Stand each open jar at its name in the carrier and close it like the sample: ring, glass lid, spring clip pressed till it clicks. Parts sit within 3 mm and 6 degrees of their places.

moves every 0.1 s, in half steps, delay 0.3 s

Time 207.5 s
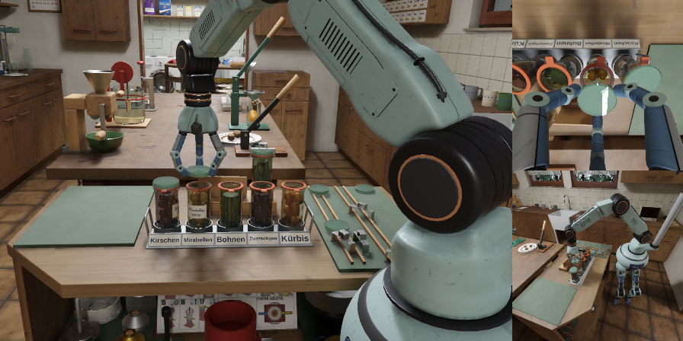C518 R468582485500600500409500542054t500464646i530517646m470517646e511480421

R500514500
R500508500
hold
Ri489492497m513491496
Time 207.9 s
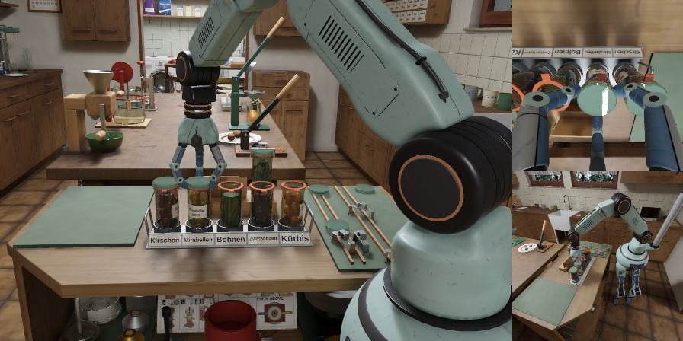C518 R469587481500600501409500542054t500464646i530517646m470517646e511479419

hold
R500504500500498500500
R500506500498488499500
R500506500498478499500
R500506500500470500500
R500506500500468500500
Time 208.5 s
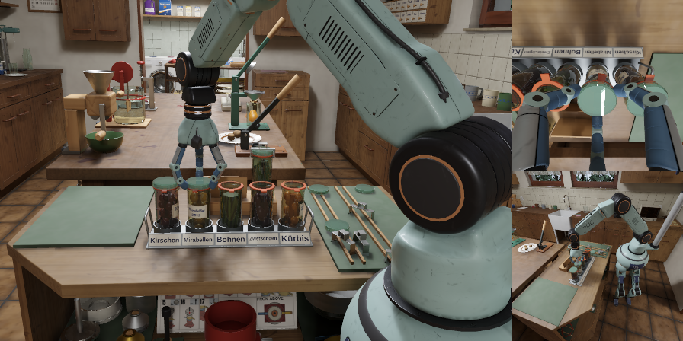C518 R469587481500600501408500540054t500464646i530517646m470517646e510479419

R499506502500478500500
R499506502m514493496
hold
hold
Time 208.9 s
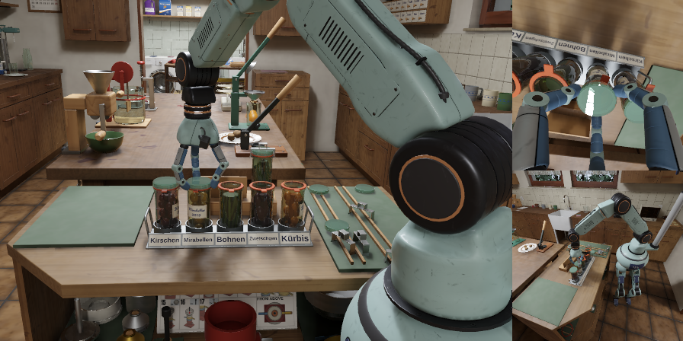C518 R469587481501600500402500521054t500464646i529518646m469516646e510479419

Rt500506499i495496499m507497499
Rt500499500i499500500m500499500
Rt500498500i502501500m498501500
Rt500496500i503502500m497502500
hold
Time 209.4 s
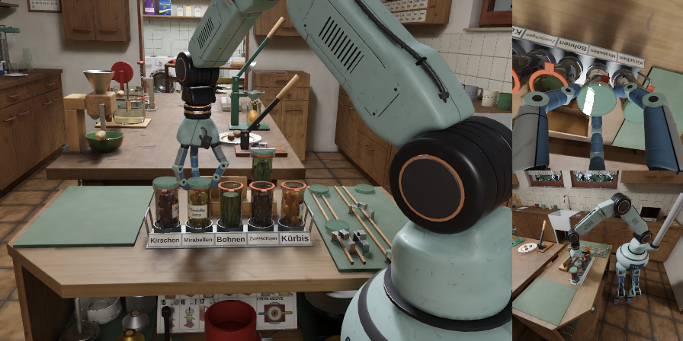C518 R469587481500600501402500520054t500464646i529517646m469516646e510479419

Ri502501500m498501500
Rt500501500i503501500m498501500
Rt500501500m499501500
Rt500500501m499502500
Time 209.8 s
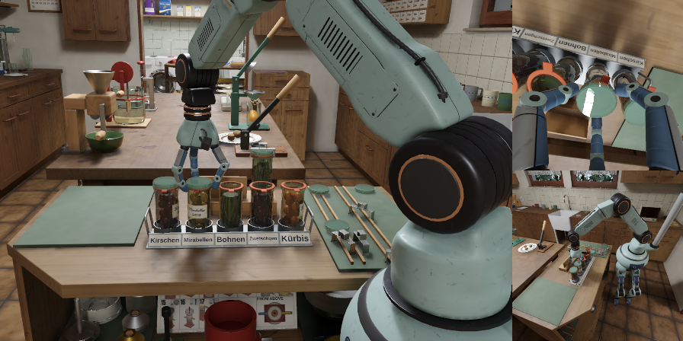C518 R469588481500600500402500519061t500460646i532519646m466518647e510480420

Rt500499500
Rt500499500
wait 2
R500500500500510500500
R500500500500520500500
R502502501500532500500
R502502501499540502500
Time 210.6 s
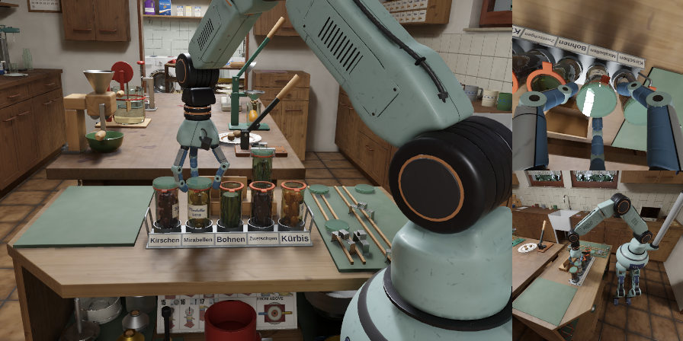C518 R469588481500600500402500519065t500459646i535520646m464520646e510480420

R502504501499530502500
R500504500498516499500t500505500i496498500m504498500
R500504500
R499502502500502500500t500505500i496498500m504498500
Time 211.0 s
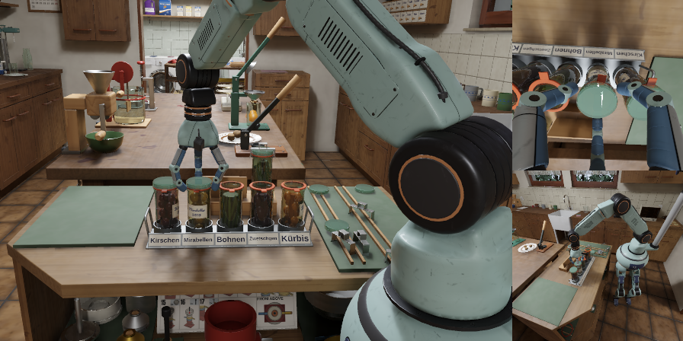C518 R469588481500600500409500540065t500459646i535520646m464520647e510480420

Rt500499500i496498500m504498500
R500500500t500499500i501500500m504498500
Rt500504499i497498499m503498499
Rt500508499i493496498m507496498
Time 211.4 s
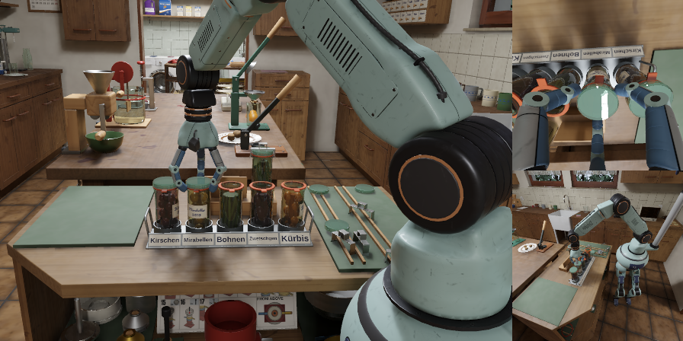C518 R469589481500600500412501547058t500463647i532519646m468518647e510480420

Rt500507499
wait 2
R500500500500494500500m507496498
R500500500500488500500
R500500500500484500500
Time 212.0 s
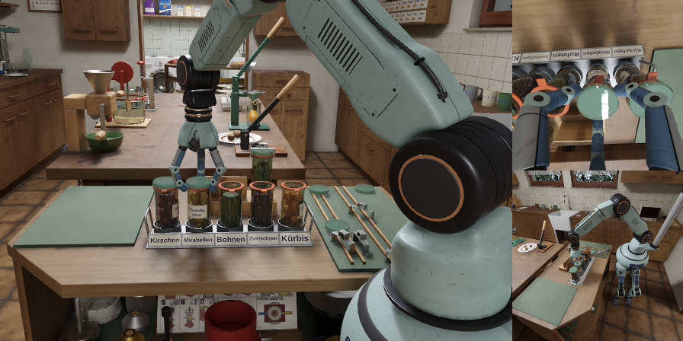C518 R469589481500600500412500547055t500464647i531518646m470518646e510480420

R500500500500486500500
R500500500500490500500
hold
hold
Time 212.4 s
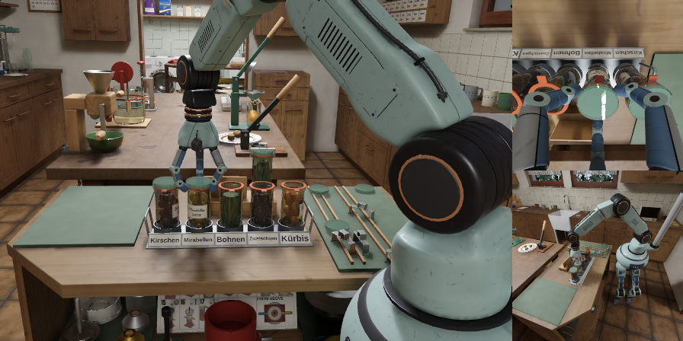C518 R469589481500600500409500540055t500464647i531518646m470517646e510480420

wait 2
Rt500503499i497498499m503498499
Rt500499500i499500500m501500500
Rt500498500i502501500m498501500
Rt500496500i504502500m496502500
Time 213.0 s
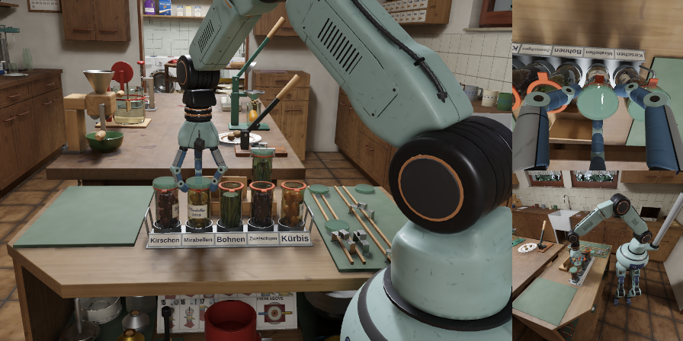C518 R469589481500600500407500537055t500464647i531518646m470517646e510480420

hold
Rt500497500i502501500
Rm498501500
hold
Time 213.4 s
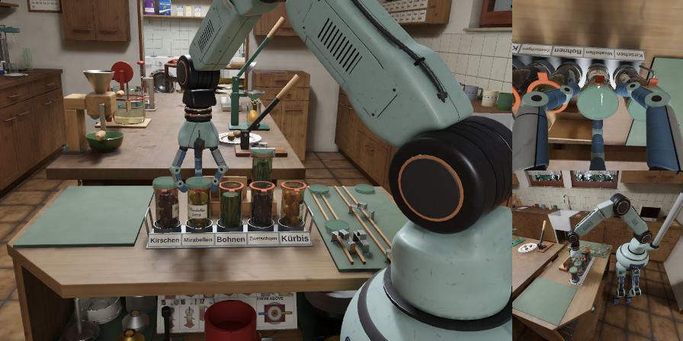C518 R469589481500600500407500536061t500461647i534520646m467519646e510480420

Ri501500500
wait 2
R500482500
R506462502t500499500i501501500m499501500
R529438508500504500500
R558426515500508500500
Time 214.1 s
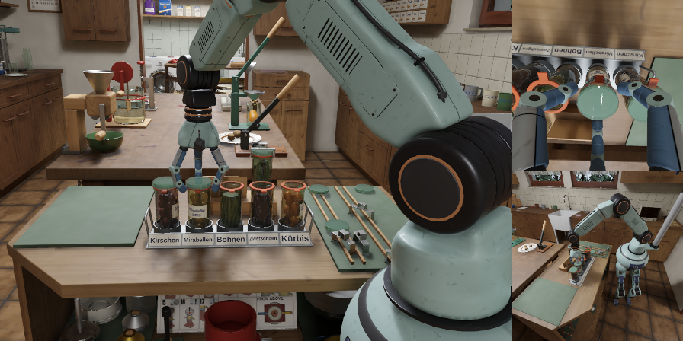C518 R469589481500600500407500536066t500459647i535520646m465520646e510480420

R588438526500510500500
R608462530500512500500
R619480536501514498500
R620494539501514498500
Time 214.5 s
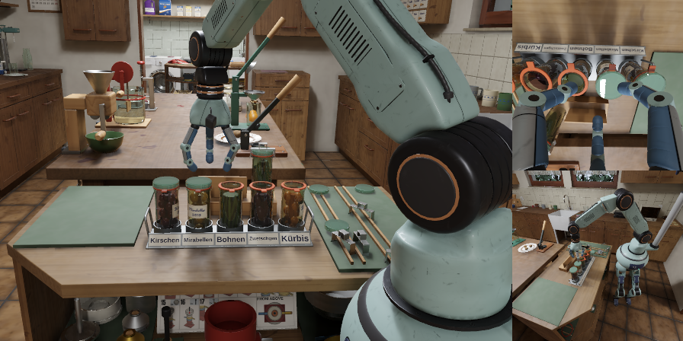C518 R477575484500600500408500540067t500458647i536521646m464521646e516474417

R616506545501514498500
R612514555501514498500
R605524565501514498500
R595530574500514500500
